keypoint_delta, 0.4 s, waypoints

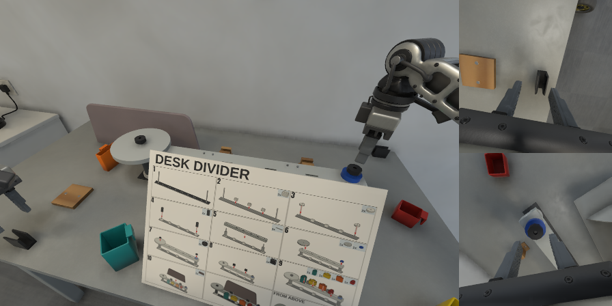R 323 290 375, 0 100 0, -58 0 -82, 47. L -513 402 269, 0 100 0, -30 0 -95, 47. Base. Head 14 38. Camera 1251, 0 62 79, 100 0 0

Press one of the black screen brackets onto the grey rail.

R500499500500500500500500500 L485507484504500499495500502 E499500
